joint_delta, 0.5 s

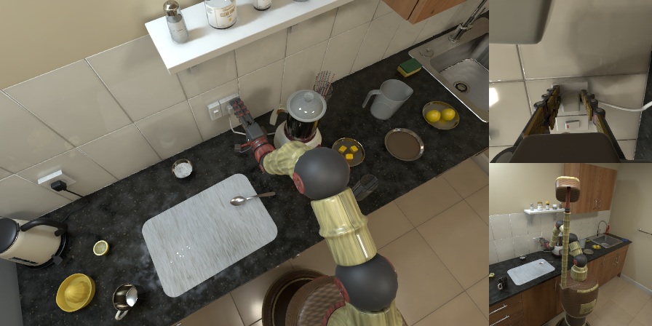R joints -9 44 14 98 -5 -66 93, 874 157 190, 97 23 0, -1 2 -100, 46. Torso joints 287. Base. Camera 226 237 1062, 42 -5 -90, -23 -97 -5

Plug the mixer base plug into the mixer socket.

R494427542600509433491524 B500500500
